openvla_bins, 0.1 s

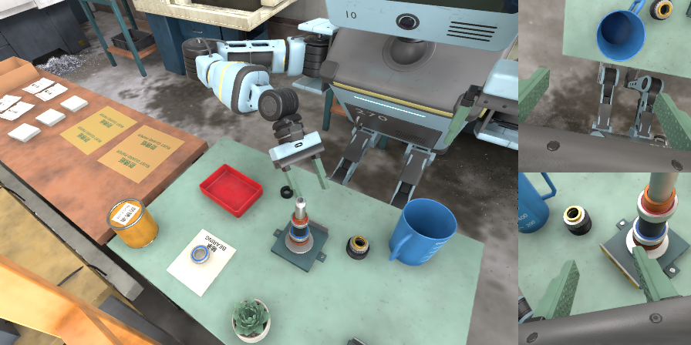R 120 39 631, 37 93 6, -90 37 -23, 57. L 358 -35 416, 9 66 74, -80 -40 45, 110. Base. Camera 625, -9 -66 -74

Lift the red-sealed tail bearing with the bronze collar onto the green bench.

117 133 118 128 128 128 133 128 128 128 128 128 128 255 128 128 128
